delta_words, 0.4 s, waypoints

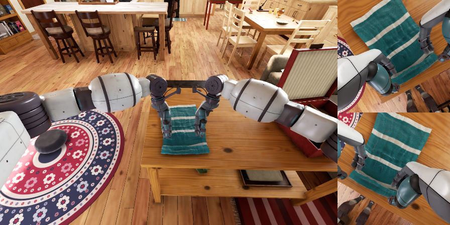R 159 584 439, -12 62 -78, -5 78 63, 32, tips 21 32 153, 30 84 155, 6 84 154. L -6 584 431, 11 62 -78, -6 -78 -63, 32, tips 21 -32 153, 30 -84 155, 6 -84 155. Base. Head 0 45. Camera 1449, 0 71 71, 100 0 0

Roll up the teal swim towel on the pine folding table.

R up 10 near 20 tipaway 14 ccw 1 close 1t500500500i500500500m500500500 L right 6 up 10 near 14 tipaway 14 cw 1t500500500i500500500m500500500 B500500500
